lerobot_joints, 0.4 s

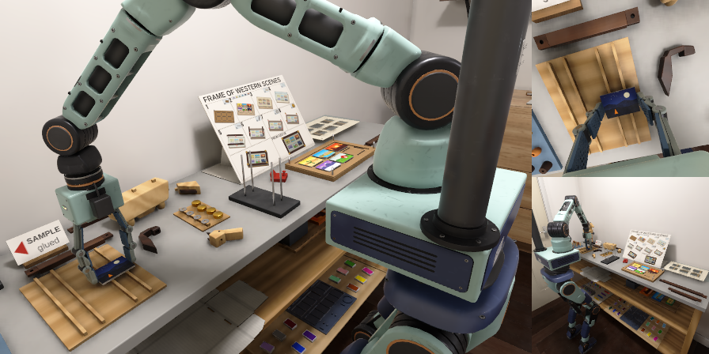R joints -38 55 -1 80 1 45 36, 492 360 34, 0 0 -100, 2 -100 0, 71. Torso joints 384. Base. Camera -164 573 477, 62 -66 -41, -75 -66 -6
{"j1.pos": -38.4, "j2.pos": 55.1, "j3.pos": -0.8, "j4.pos": 79.9, "j5.pos": 1.2, "j6.pos": 45.2, "j7.pos": 35.8, "grip.pos": 51, "t1.pos": 384.0, "forward.pos": 0.0, "left.pos": 0.0, "turn_left.pos": 0.0}

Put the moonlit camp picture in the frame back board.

{"j1.pos": -35.3, "j2.pos": 50.9, "j3.pos": -0.7, "j4.pos": 83.4, "j5.pos": 1.1, "j6.pos": 45.9, "j7.pos": 32.9, "grip.pos": 46, "t1.pos": 384.1, "forward.pos": 0.0, "left.pos": 0.0, "turn_left.pos": 0.0}
